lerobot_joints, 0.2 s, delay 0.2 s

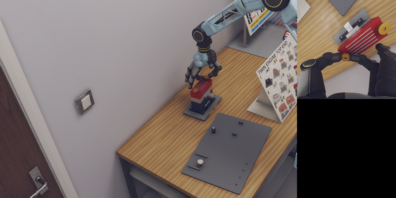R joints 16 46 13 87 -13 48 -51, 810 -91 155, 0 0 -100, 59 80 0, 18, tips 0 -25 157, 30 94 176, 0 17 160, -30 95 176. Torso joints 556. Camera -174 1180 1424, 58 -50 -65, -73 -66 -14
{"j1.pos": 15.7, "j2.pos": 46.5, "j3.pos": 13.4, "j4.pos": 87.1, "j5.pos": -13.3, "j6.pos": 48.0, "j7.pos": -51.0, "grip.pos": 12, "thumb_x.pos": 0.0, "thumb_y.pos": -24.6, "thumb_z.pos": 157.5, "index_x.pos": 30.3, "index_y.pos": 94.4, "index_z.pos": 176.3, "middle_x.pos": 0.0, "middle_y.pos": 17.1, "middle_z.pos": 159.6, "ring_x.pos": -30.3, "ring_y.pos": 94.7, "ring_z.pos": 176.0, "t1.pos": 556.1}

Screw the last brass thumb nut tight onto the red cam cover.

{"j1.pos": 8.7, "j2.pos": 45.9, "j3.pos": 2.6, "j4.pos": 86.8, "j5.pos": -2.6, "j6.pos": 47.5, "j7.pos": -14.1, "grip.pos": 2, "thumb_x.pos": 0.0, "thumb_y.pos": -19.1, "thumb_z.pos": 155.4, "index_x.pos": 30.3, "index_y.pos": 95.1, "index_z.pos": 176.4, "middle_x.pos": 0.0, "middle_y.pos": 7.8, "middle_z.pos": 155.6, "ring_x.pos": -30.3, "ring_y.pos": 94.8, "ring_z.pos": 175.9, "t1.pos": 556.1}
